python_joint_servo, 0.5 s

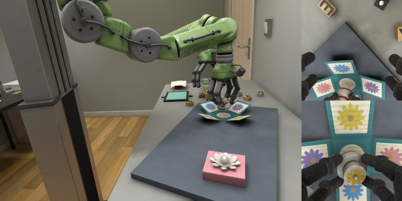R joints -18 4 49 46 138 122 -44, 531 -50 900, -1 0 -100, -94 -35 1, 25, tips 19 -20 146, 18 21 145, -18 21 146, -18 -21 145. L joints -7 6 40 63 137 142 -33, 525 91 937, -7 -19 -98, 98 18 -10, 106, tips 18 61 146, 18 -61 147, -18 -61 147, -18 61 147. Torso joints 799. Base. Camera 229 -753 1166, 3 95 -31, 99 -7 -11
right.servo_j([-0.315, 0.066, 0.851, 0.801, 2.410, 2.134, -0.776])
right.gripper.move(0.025)
right.move_thumb(0.019, -0.020, 0.146)
right.move_index(0.018, 0.021, 0.145)
right.move_middle(-0.018, 0.021, 0.146)
right.move_ring(-0.018, -0.021, 0.145)
left.servo_j([-0.129, 0.098, 0.690, 1.097, 2.386, 2.474, -0.574])
left.gripper.move(0.106)
left.move_thumb(0.018, 0.061, 0.146)
left.move_index(0.018, -0.061, 0.147)
left.move_middle(-0.018, -0.061, 0.147)
left.move_ring(-0.018, 0.061, 0.147)
torso.move(0.799)
base.move(0.000, 0.000, 0.000)

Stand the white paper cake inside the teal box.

right.servo_j([-0.314, 0.151, 0.800, 0.714, 2.398, 2.148, -0.784])
right.gripper.move(0.010)
right.move_thumb(0.019, -0.014, 0.144)
right.move_index(0.018, 0.011, 0.142)
right.move_middle(-0.018, 0.011, 0.142)
right.move_ring(-0.018, -0.011, 0.142)
left.servo_j([-0.128, 0.100, 0.688, 1.095, 2.386, 2.473, -0.575])
left.move_index(0.018, -0.061, 0.146)
left.move_middle(-0.018, -0.061, 0.146)
left.move_ring(-0.018, 0.061, 0.146)
